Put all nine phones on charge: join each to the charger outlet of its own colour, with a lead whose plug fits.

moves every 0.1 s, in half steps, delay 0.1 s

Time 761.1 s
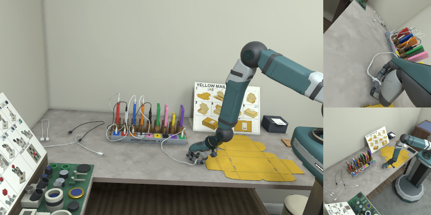C521 R561679535507599515416498554000t518536605i519557607m506544568e592539506

R500502500t500503499i500498499m500501498
Rt500501500i500499500
Rt500502500i500498500
hold
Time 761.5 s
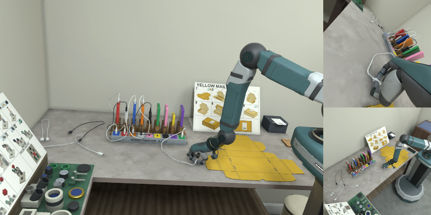C521 R561679535505598517417495555000t517537605i519557607m506545566e592540506

Rt501503499i501497499m500500499
R500496500t501504499i501496498m500500498
R500488500t501504498
R500474500t500502499i500497498
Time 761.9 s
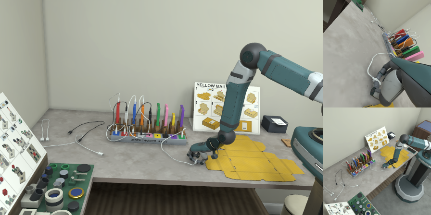C521 R561678535505598517417495555000t518537606i519556607m506545565e592540506

R500462500t500501500i500499499
R488466522500502500500m500500502
R469484559499508502500
R472504575497512503500i500498499m500499503
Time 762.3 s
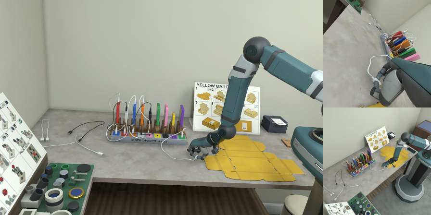C521 R560672536505598517417494555000t518537606i519557607m506545564e593534505

R497520559496512501500i500497499
R518526534498510501500t501502499
R525524514501506502500m500500499
R520516505m500501500
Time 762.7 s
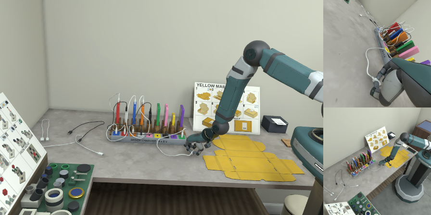C521 R558675549505599514422495562000t518537606i519556607m506544566e596539509

R511508501500502500500
Rm500500501
hold
hold
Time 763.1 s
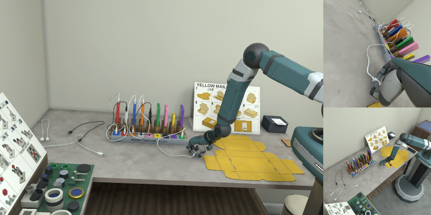C521 R561677549505599514423494564000t518537606i519556607m506544566e596541511

Rt500501500i500499499
Rt500499500i500499500
Rt500498500i500502500
Rt500495501i499504500
Rt499489500i498512500m500500502
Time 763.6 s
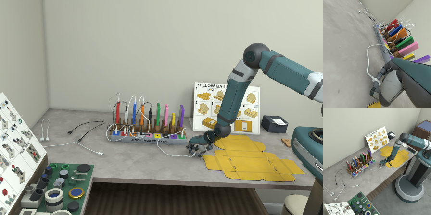C521 R561677549505599514423494564000t518536606i518557608m506544567e596541511

Rm500499503
Ri499508500m500500506
Rm500500505
Rm500500504
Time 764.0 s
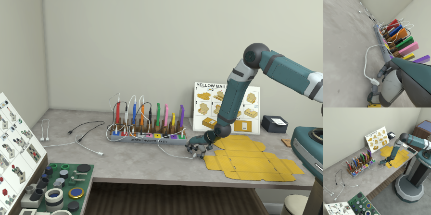C521 R561677549505599514423494564015t517525606i517568608m506543570e596541511

Rm500500502
R500492500
R500478500
R500464500
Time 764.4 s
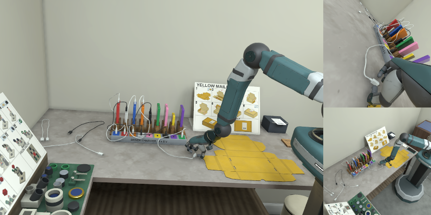C521 R561677549505599514423494564016t517525606i517569608m506543574e596540511

R500452500
R502458499
R500478500
hold
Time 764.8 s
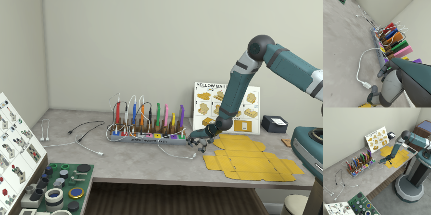C521 R561668549505599514423494564016t517525606i517569608m506543574e598532508

hold
hold
Rt501505500i501495500
R500502500499498498500
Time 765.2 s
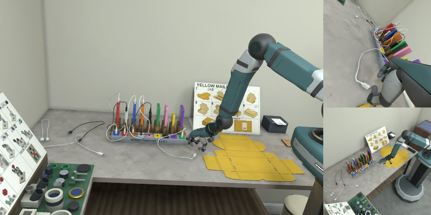C521 R561667549505599514423494564016t517525606i517569608m506543574e599531508

R496508501497492488500t500504500
R494514500492486479500t500502500i500495500
R492516502489484476500t500501500
R492518502489482476500t500498500i500499500
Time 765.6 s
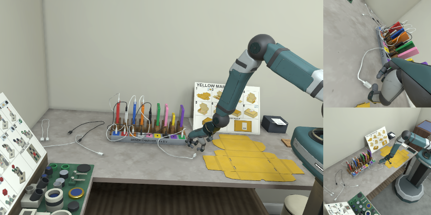C521 R560669549514598511419505558008t518530606i518563608m506543574e598532508

R492518502489480476500t500501499i501497499
R492518502489482478500t500503500i500499500
R494520502491486484500t500504500
R496522501495492491500t500501500i500499500
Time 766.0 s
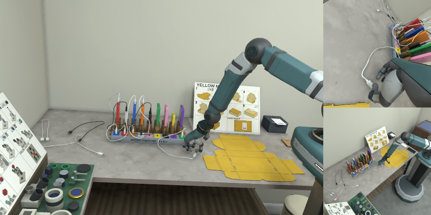C521 R559674550529595506414524545006t518531606i518561608m506543574e596536508

R498520501497496497500t500503498i500496498m500500499
R500514500t500499500i500499500m500500501
R500508500500500500500t500503499i500497499m500500499
Rt500501500i500502501m500500501
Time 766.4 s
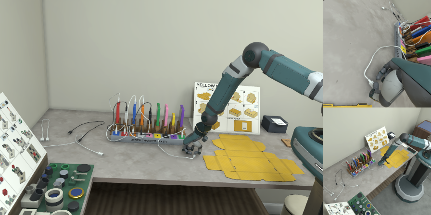C521 R559677550532595505414527542003t518533605i518559607m506543574e595540509

Rt500501501
hold
Rt500499502
Rt500499503
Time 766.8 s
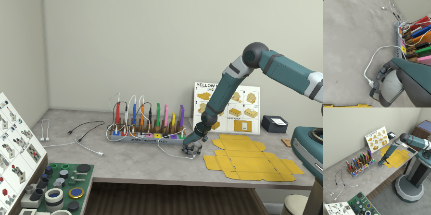C521 R559677550532595505414527542002t517535604i518560608m506543574e595540509

hold
Rt500498503
R505504496
R509504495t501497503
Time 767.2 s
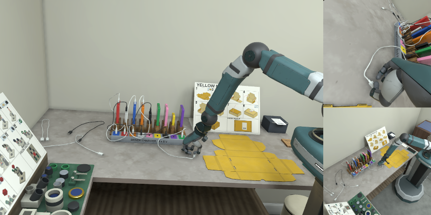C521 R559677550532595505414527542001t517535605i518560608m506543574e595540509

R511504495t501497503
R511506495500502500500
hold
Rt501497503
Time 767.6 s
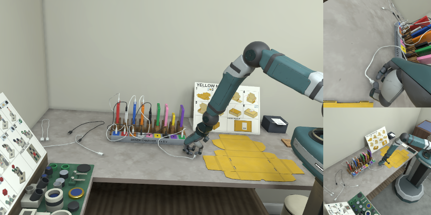C521 R561677549532595504414527543002t517534606i518560608m506543574e595539509

hold
hold
R508506498
R510508497
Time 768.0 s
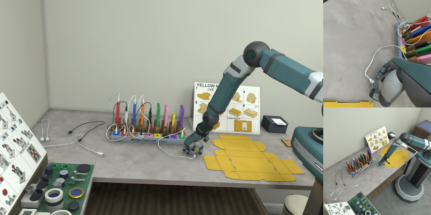C521 R561677549532595504414527543003t517533607i518560608m506543574e595539509

R510510497
R508508498
R504504499t500502500
Rt500502499
